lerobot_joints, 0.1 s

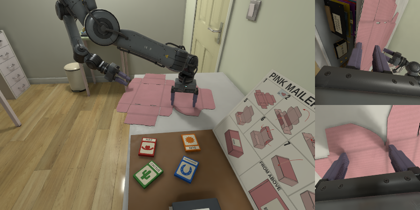R joints 23 4 -13 48 -24 -68 -39, 516 -196 24, 0 0 -100, -95 32 0, 94. L joints -19 20 -62 81 43 0 -67, 251 56 38, 82 -27 -51, 51 -10 86, 28. Torso joints 725. Base. Camera 268 -838 495, 15 80 -58, 98 -18 0
{"right_j1.pos": 23.0, "right_j2.pos": 4.0, "right_j3.pos": -12.9, "right_j4.pos": 47.7, "right_j5.pos": -23.5, "right_j6.pos": -68.0, "right_j7.pos": -39.1, "right_grip.pos": 100, "left_j1.pos": -19.0, "left_j2.pos": 19.8, "left_j3.pos": -62.3, "left_j4.pos": 80.7, "left_j5.pos": 42.7, "left_j6.pos": 0.1, "left_j7.pos": -66.9, "left_grip.pos": 29, "t1.pos": 725.3, "forward.pos": 0.0, "left.pos": 0.0, "turn_left.pos": 0.0}

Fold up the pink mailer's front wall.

{"right_j1.pos": 24.1, "right_j2.pos": 3.9, "right_j3.pos": -14.0, "right_j4.pos": 44.4, "right_j5.pos": -22.2, "right_j6.pos": -65.4, "right_j7.pos": -39.7, "right_grip.pos": 100, "left_j1.pos": -18.0, "left_j2.pos": 17.9, "left_j3.pos": -62.8, "left_j4.pos": 73.9, "left_j5.pos": 43.2, "left_j6.pos": 4.7, "left_j7.pos": -67.1, "left_grip.pos": 29, "t1.pos": 725.2, "forward.pos": -0.1, "left.pos": 0.0, "turn_left.pos": 0.0}
